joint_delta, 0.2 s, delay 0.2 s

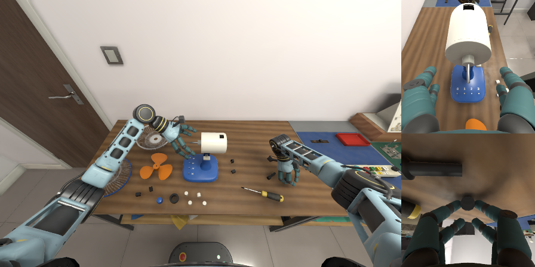R joints 51 43 -74 56 -124 100 -114, 417 -452 28, -47 -39 -79, 64 -77 0, 20, tips 18 -19 131, 19 18 131, -19 14 129, -19 -14 129. L joints 38 24 -31 92 77 -87 37, 502 44 225, -2 -70 -71, -100 3 0, 111, tips 19 63 131, 19 -64 131, -19 -64 131, -19 63 131. Torso joints 781. Base. Head 0 47. Camera 134 -1 681, 68 0 -73, 0 -100 0

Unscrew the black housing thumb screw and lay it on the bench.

R500500500501500499500497t500500500i499499500m500500500r500500500 L502492494496494505503478t500488500i500512500m500512500r500487500 B500500500
